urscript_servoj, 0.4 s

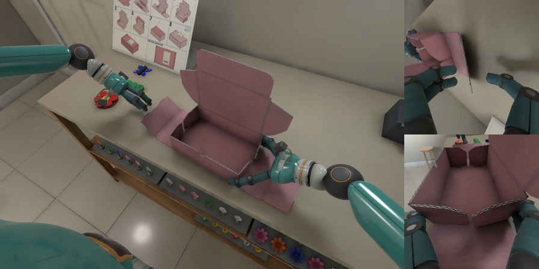R joints 72 73 -62 102 140 -36 11, 511 -104 791, 11 87 -47, 99 -12 1, 126, tips 0 -85 138, 12 78 142, -12 78 143. L joints 76 89 -62 97 136 -51 -96, 524 260 810, 13 -69 -71, 25 72 -65, 48, tips 0 33 129, 12 -32 131, -12 -32 131. Torso joints 372. Base. Camera 206 -155 1320, 49 31 -81, 48 -87 -4
servoj([1.2583, 1.2760, -1.0792, 1.7718, 2.4427, -0.6214, 0.1901]) # right
rq_move(0) # right
set_thumb([0.000, -0.085, 0.138]) # right
set_index([0.012, 0.078, 0.142]) # right
set_middle([-0.012, 0.078, 0.143]) # right
servoj([1.3211, 1.5492, -1.0883, 1.6887, 2.3653, -0.8873, -1.6789]) # left
rq_move(159) # left
set_thumb([0.000, 0.033, 0.129]) # left
set_index([0.012, -0.032, 0.131]) # left
set_middle([-0.012, -0.032, 0.131]) # left
set_torso([0.372])
set_base([0.000, 0.000, 0.0000])

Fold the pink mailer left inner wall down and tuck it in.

servoj([1.2546, 1.2610, -1.0858, 1.7517, 2.4428, -0.6361, 0.1836]) # right
set_thumb([0.000, -0.080, 0.142]) # right
set_index([0.012, 0.079, 0.142]) # right
set_middle([-0.012, 0.076, 0.143]) # right
servoj([1.3667, 1.4911, -1.1595, 1.7559, 2.2645, -0.7852, -1.5653]) # left
rq_move(158) # left
set_thumb([0.000, 0.032, 0.130]) # left
set_middle([-0.012, -0.032, 0.130]) # left
set_torso([0.374])
set_base([0.000, 0.000, -0.0002])
